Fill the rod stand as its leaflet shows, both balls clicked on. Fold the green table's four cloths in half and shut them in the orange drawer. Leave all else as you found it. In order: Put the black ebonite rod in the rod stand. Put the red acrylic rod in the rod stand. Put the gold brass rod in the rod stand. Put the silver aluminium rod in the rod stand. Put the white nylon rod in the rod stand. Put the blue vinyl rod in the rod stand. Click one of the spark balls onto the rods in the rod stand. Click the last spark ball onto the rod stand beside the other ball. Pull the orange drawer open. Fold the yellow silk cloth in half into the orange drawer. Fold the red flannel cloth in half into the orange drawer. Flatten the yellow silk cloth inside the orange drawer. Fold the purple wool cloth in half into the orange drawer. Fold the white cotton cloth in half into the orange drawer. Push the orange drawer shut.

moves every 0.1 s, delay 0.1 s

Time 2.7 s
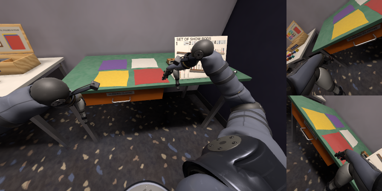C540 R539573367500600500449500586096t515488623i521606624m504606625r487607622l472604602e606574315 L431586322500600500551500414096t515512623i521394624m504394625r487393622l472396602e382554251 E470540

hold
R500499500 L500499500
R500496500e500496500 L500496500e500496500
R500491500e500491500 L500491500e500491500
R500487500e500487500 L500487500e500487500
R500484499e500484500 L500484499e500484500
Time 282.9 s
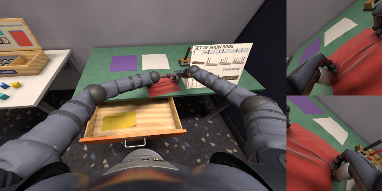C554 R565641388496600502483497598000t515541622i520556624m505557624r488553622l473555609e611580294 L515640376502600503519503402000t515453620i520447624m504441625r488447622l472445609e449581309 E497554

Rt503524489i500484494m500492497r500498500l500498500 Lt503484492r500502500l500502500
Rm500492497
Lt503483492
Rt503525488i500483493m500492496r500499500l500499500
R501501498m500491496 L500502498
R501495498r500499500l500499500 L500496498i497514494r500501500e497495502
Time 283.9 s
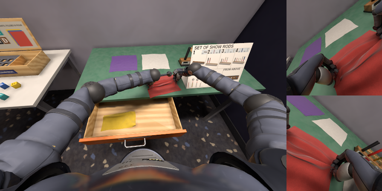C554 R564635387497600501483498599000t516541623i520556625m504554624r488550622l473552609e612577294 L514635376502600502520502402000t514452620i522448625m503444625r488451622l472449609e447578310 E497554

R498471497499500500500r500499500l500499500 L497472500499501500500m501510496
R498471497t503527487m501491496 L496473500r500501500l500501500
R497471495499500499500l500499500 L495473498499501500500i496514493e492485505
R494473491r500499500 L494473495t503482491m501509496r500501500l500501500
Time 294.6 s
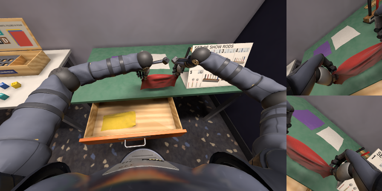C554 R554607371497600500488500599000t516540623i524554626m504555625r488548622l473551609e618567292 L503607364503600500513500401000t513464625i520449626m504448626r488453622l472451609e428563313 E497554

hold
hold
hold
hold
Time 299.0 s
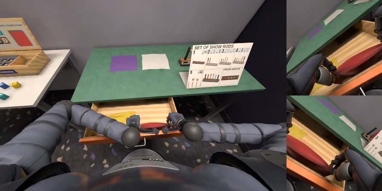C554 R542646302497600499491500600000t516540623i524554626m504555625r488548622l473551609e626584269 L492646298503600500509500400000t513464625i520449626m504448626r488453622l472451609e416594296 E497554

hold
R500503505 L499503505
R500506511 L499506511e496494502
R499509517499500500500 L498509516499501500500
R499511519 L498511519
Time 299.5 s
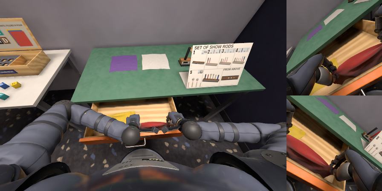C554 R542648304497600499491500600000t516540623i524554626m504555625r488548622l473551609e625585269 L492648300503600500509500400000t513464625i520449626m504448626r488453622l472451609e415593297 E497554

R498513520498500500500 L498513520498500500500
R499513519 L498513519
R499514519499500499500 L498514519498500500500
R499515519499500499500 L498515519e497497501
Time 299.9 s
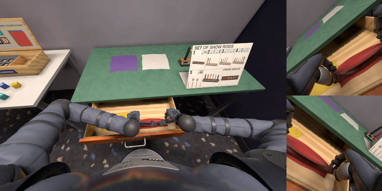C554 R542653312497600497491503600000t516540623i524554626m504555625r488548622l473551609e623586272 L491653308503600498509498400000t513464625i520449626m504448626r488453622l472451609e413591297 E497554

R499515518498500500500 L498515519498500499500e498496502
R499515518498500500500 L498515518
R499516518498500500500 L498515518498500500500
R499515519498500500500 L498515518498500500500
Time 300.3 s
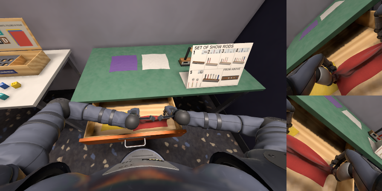C554 R541659320497600494491505599000t516540623i524554626m504555625r488548622l473551609e620589276 L490660316503600495509495401000t513464625i520449626m504448626r488453622l472451609e412590297 E497554

R499515519498500500500 L499515519498500499500
R499514519498500500500e491503511 L498515519498500499500
R499514518498500499500e491502511 L498514518498501500500
R499512516e491503510 L499512517
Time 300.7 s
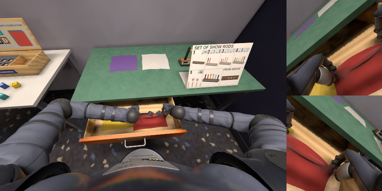C554 R540666328497600491491509599000t516540623i524554626m504555625r488548622l473551609e616591280 L489666323504600492509491401000t513464625i520449626m504448626r488453622l472451609e413591297 E497554

R499510512499500500500 L499509513499500500500
R500507509499500500500 L499507510
R500503505
hold
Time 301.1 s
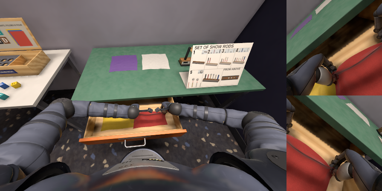C554 R540670333498599489491511599000t516540623i524554626m504555625r488548622l473551609e613592283 L489670329504599490508490401000t513464625i520449626m504448626r488453622l472451609e414591297 E497554

R501500500
hold
hold
hold
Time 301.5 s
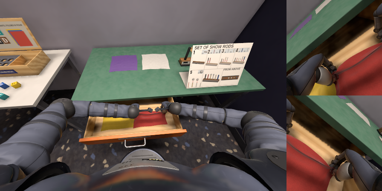C554 R540670334498599489491511599000t516540623i524554626m504555625r488548622l473551609e613592283 L489670330504599490508490401000t513464625i520449626m504448626r488453622l472451609e414591297 E497554

Rt502523490i496487494m500494497r500503500l499502501 Lt504480492i500510496m500504497r500497500l500497500
Rt500505497i497499498m500504499r499511501l498507501 Lt503495497i501495500m500494499r499487501l498489501
Rt499486501i498513500m500511500r500520501l499519501 Lt502510500i501483500m500487500r499476502l499477501
R500500500t499480501i499517500m500516500r500522501l500518500 Lt501516500i500481499m500484500r500483500l500482500
Rt499480502i499516501m500514501r501513499 Lt500518501i500485499m500487500r501491499
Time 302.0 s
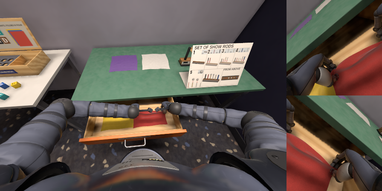C554 R540670334498599489491511599012t515535623i522561625m504562625r487563623l471564610e613592283 L489670330504599490508490401013t515467624i521438626m504438625r487435624l470434611e414591297 E497554

R499500500t500491500i499507500m500507500r500506499l501507499 Lt500509500m500492500r501494498l502494499
Rt500498500l501505499 Lt500503500i500498500
hold
Rl500501500
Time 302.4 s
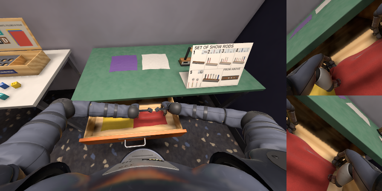C554 R540671334498599489491511599036t515521624i521572625m504572625r487573622l473574609e613592283 L489670330504599490508490401037t515479624i521427625m504428625r488428621l473426609e414591297 E497554

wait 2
R500489498501500500500 L500490499
R500478497502500500500 L500478498502500500500e495489504
R499467497504500500500 L499466497504500500500e492484506
R499461496504501500500 L498461495504500500500e491483505
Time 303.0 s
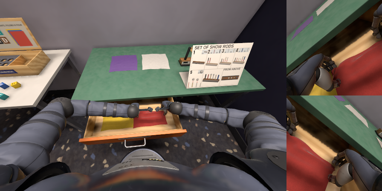C554 R540666333498600491491509599036t515521624i521572625m504572625r487573622l472575609e614590283 L489666329504600491508491401037t515479624i521427625m504428625r488427621l473425609e413589298 E497554

R497458496503500501500 L496458496503500500500e489483504
R494458497503500501500 L493458497503500501500e489481504
R492459498502500500500 L490459498502500501500e487480503
R491459498502500500500 L489460498502500500500e486479501
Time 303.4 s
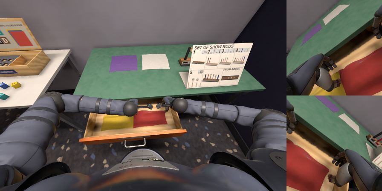C554 R538649332497600496491504600036t515521624i521572625m504572625r487573622l472575609e618585283 L487649328503600497508497400037t515479624i521427625m504428625r488427621l473425609e408582300 E497554

R491462498 L489462498e487480500
R492465499502500500500 L491465498502500500500e489483500
R494472499 L493472499e492486500
R496480499 L495480499e495490500
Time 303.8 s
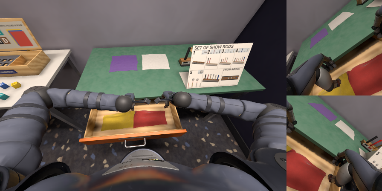C554 R535633332497600499492501600036t515521624i521572625m504572625r487573622l472575609e617581286 L483632327504600500508500400037t515479624i521427625m504428625r488427621l473425609e403574300 E497554

R498489500 L497489500e496493500
hold
hold
R500500500 L500500500
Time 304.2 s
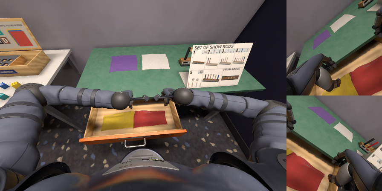C554 R534627331497600500492500600036t515521624i521572625m504572625r487573622l472575609e617579288 L481627327504600500508500400037t515479624i521427625m504428625r488427621l473425609e401570300 E497554

R500501500 L500501500
R501507501 L502507501
R502516501 L503516501
R503524502 L505523502
R504529502 L505528503
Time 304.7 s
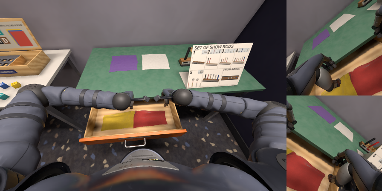C554 R534630332497600499491500600036t515521624i521572625m504572625r487573622l472575609e617580287 L482630327503600500508500400037t515479624i521427625m504428625r488427621l473425609e402572300 E497554

R504531503 L506530503499500500500e509514500
R505531503499500500500 L506531502e510513500
R505531503 L506531502e510514499
R504530503 L506530503e509515498
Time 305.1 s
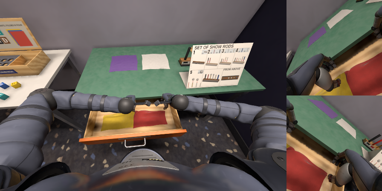C554 R536643333497600498491501600036t515521624i521572625m504572625r487573622l472575609e617584284 L484643328503600499509499400037t515479624i521427625m504428625r488427621l473425609e405578300 E497554

R503531503 L505530503499500500500e509515498
R503531504499500500500 L504530504e509514498
R503530506 L503530506498500500500e508512498
R502529507499500500500 L502529508498500499500e508512497
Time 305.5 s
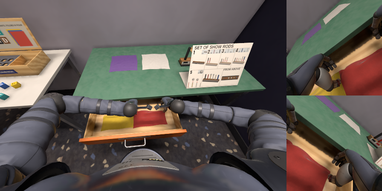C554 R537656334497600497491502600036t515521624i521572625m504572625r487573622l472575609e615588283 L487656330503600498508498400037t515479624i521427625m504428625r488427621l473425609e409585299 E497554

R500528506499500500500 L501527508498500499500e507510497
R500526504 L499526505497500500500e506509498
R500521502 L500521503e505508498
R501516501 L500515501499500500500e504506498
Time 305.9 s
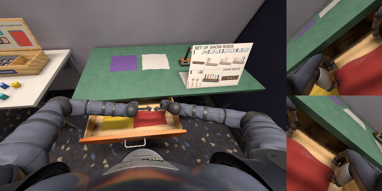C554 R538669337497600496491504600036t515521624i521572625m504572625r487573622l472575609e612593283 L487668333503600494508494401037t515479624i521427625m504428625r488427621l473425609e413589298 E497554

R500508500 L500508500
hold
hold
hold
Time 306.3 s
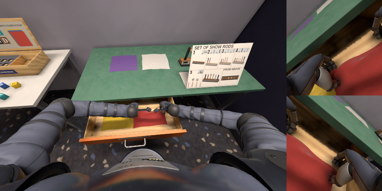C554 R538673337497600496491504600036t515521624i521572625m504572625r487573622l472575609e611595283 L487672333503600493508493401037t515479624i521427625m504428625r488427621l473425609e414591298 E497554

R501501498 L501498499
R502502496 L502497499
hold
R500500498
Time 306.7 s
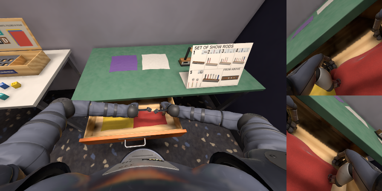C554 R538673336497600496491504600036t515521624i521572625m504572625r487573622l472575609e611595282 L488671333503600493508493401037t515479624i521427625m504428625r488427621l473425609e414591298 E497554

R500500499
hold
Rt500504500i500496500m500496500r500495500l500496500 Lt500496500i500503500m500504500r500504500l500503500
R500500499t500505500i500495500r500494500l500495500 Lt500495500i500504500m500505500l500504500
Ri500495500m500495500r500494500l500495500 Lt500495500i500504500m500505500r500504500l500504500
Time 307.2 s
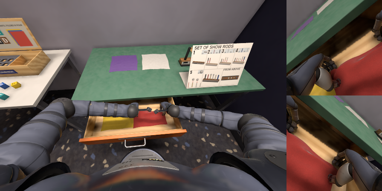C554 R538673336497600496491504600034t515522624i521571625m504571625r487572622l472574609e611595282 L488671333503600493508493401035t515478624i521428625m504429625r488428621l473426609e414591298 E497554

R500500498t500504500i500495500m500495500r500494500l500495500 Lt500496500i500504500m500505500r500504500l500505500
R500500498t500504500i500495500m500495500r500494500l500495500 Lt500496500i500504500m500505500r500504500l500505500
R500500498t500504500i500495500m500495500r500494500l500495500 Lt500496500i500504500m500505500r500504500l500505500
R500500498t500504500i500495500m500495500r500494500l500494500 Lt500496500i500504500m500505500r500504500l500505500
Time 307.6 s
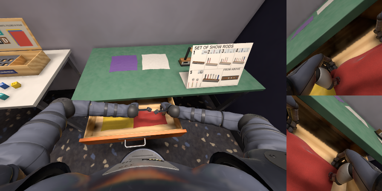C554 R538673335497600496491504600022t515528624i521565625m504565625r487564622l472567609e611595282 L488671333503600493508493401023t515473624i521434625m504436625r488434621l473432609e414591298 E497554

R500500498t500504500i500495500m500495500r500494500l500494500 Lt500496500i500504500m500505500r500504500l500505500
Rt500504500i500494500m500495500r500494500l500494500 Lt500496500i500504500m500505500r500504500l500506500
R500500498t500504500i500494500m500495500r500494500l500494500 Lt500496500i500504500m500505500r500504500l500506500
Rt500505500i500493500m500495500r500494500l500494500 Lt500496500i500504500m500506500r500504500l500506500
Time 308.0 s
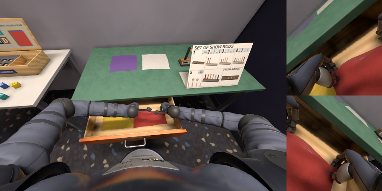C554 R538673335497600496491504600012t515532624i521559626m504559625r487556622l472559609e612595281 L488671333503600493508493401013t515468624i521439625m504442626r488439621l472439609e414591298 E497554

Rt500506500i500493499m500494500r500494499l500494500 Lt499496500i500505500m500506500r500505500l500506500
Rt500506500i500492499m500494500r500495499l500494500 Lt499496500i500505500m500506499r500505500l500506500
Rt500507499i500493498m500493499l500495500 Lt500495500i500505500m500506499r500505500l500506500
Rt500504499m500492499 Lt500494500i500506500m500505500r500505500
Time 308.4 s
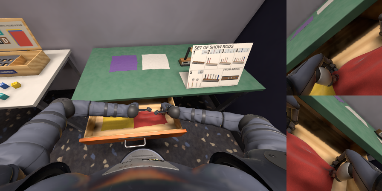C554 R538673334497600496491504600004t515535625i521552626m504555627r487549621l472552610e612595281 L488671333503600493508493401003t515464625i521444626m504448626r488444622l472447610e414591298 E497554

Rt500512496m501495497 Lt500493499i500506499r500505500
Rt501521493i499491497m501493496 Lt500496499i500507499r500505500
Rt502528490i498487495m501492495 Lt501489497i499506498m501505497r500504500
Lt502480493i498509496m501507496
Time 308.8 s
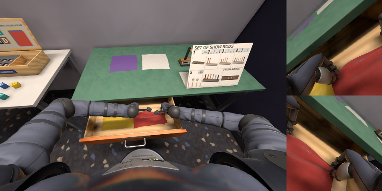C554 R538673334497600496491504600002t516535625i522551626m503553627r487547621l472549610e612595281 L488671333503600493508493401001t515465626i522448626m504450627r488451622l472451610e414591298 E497554

Lt503472489i498512495m501509495
Rt502527489i500486494 Lt503472489
Ri500485494m502490495
Li499512495
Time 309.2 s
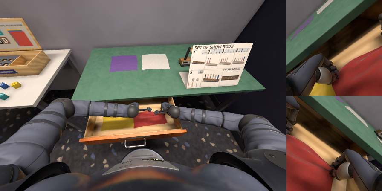C554 R538673334497600496491504600000t517537625i523551626m503552626r487547621l472549610e612595281 L488671333503600493508493401000t515463625i521449626m504450627r488453622l472451610e414591298 E497554

Ri495486494
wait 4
R500500500 L500499500
R500494500 L500493498
R500487500 L500487497502500500500
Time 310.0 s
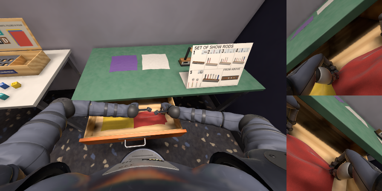C554 R538673334497600496491504600000t515539625i524551626m504550626r487547621l472549610e612595281 L488671333503600493508493401000t514463625i520449626m504450627r488453622l472451610e414591298 E497554

R500478500501500500500e506490503 L500480496504500500500
R500473501502500500500e507488503 L501475495504500500500
R500471502503500500500e507489502 L501473496505500500500
R500472502504500500500e506491500 L501474499506500501500
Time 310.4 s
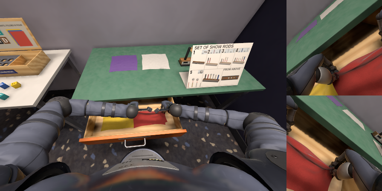C554 R538665334497600498491502600000t515539625i524551626m504550626r487547621l472549610e614591282 L488663331504600497508497400000t514463626i520449626m504450627r488453622l472451610e412588298 E497554

R500472503506501500500e506492499 L500474502506499501500
R500473504507501501500 L500474503507499501500
R500473505507500501500 L500474504507500501500
R500473505507500501500 L501474504507500500500e499489505
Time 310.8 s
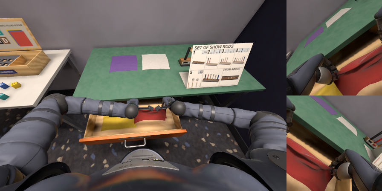C554 R538653336497600506492494600000t515539625i524551626m504550626r487547621l472549610e617588281 L488652332502600507509507401000t514463626i520449626m504450627r488453622l472451610e411585299 E497554

R500474505507500500500 L500476504507500500500
R500477504507500500500 L500478504506500501500
R500481503506500500500 L500483503505500501500
R500486502504500501500 L501487502504500500500
